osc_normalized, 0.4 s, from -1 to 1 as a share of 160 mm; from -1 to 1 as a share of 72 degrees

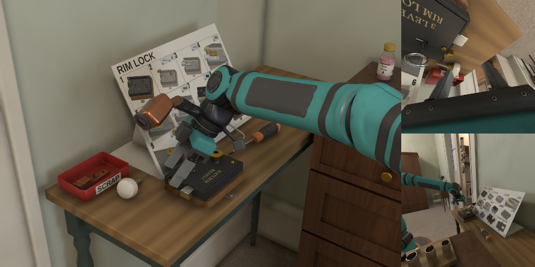R 667 182 98, 12 53 -84, -98 22 -1, 64. Base. Camera -200 497 725, 79 -35 -50, -40 -92 1

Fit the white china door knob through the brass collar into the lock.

[0.109, 0.156, -0.023, -0.221, -0.003, 0.250, -0.17, 0.000, 0.000, 0.000]
